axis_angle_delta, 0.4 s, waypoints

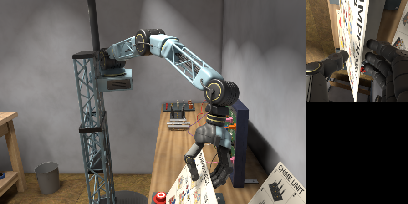R 395 -880 289, -23 -15 -96, 97 -14 -20, 36, tips 0 -31 176, 30 28 178, 0 28 178, -30 28 178. Base. Camera 187 -1568 753, 7 96 -28, 100 -9 -5

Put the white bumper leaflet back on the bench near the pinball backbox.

position: 0.0 0.0 0.0; gripper: 2.7; thumb: 0.0 0.4 0.0; index: 0.0 -0.5 0.0; middle: 0.0 -0.5 0.0; ring: 0.0 -0.4 0.0
base: 0.0 0.0 0.0
